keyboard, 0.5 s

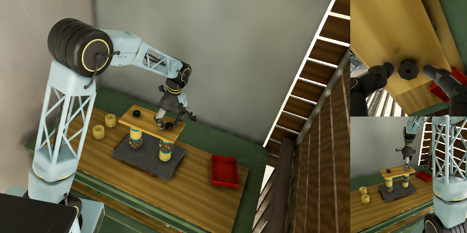R 69 798 913, -1 100 0, 83 1 55, 50, tips 0 -38 176, 30 124 157, 0 36 178, -30 125 157. Camera 1062, 8 64 77, 99 -12 0

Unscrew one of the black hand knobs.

> e46
